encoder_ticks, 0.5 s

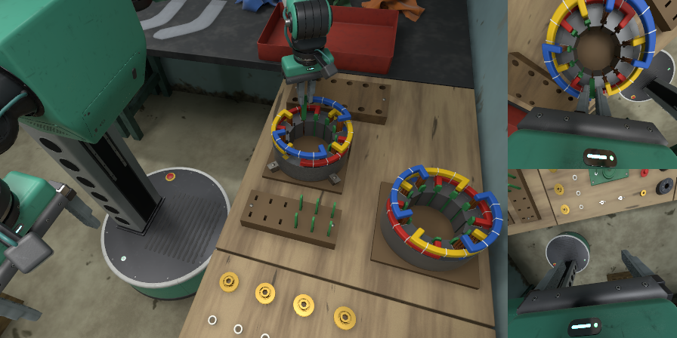R joints 10 123 5 127 -54 82 -147, 373 -397 361, 0 0 -100, 0 -100 0, 110. L joints 84 43 -84 108 -94 93 6, 551 178 162, -1 -1 -100, -86 -52 1, 12. Torso joints 587. Base. Camera 679 -437 729, -26 53 -81, 94 32 -9
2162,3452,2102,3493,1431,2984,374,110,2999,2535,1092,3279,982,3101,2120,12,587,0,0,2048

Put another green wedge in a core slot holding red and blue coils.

2162,3452,2102,3493,1431,2984,374,110,2993,2531,1090,3276,976,3096,2120,7,587,0,0,2048
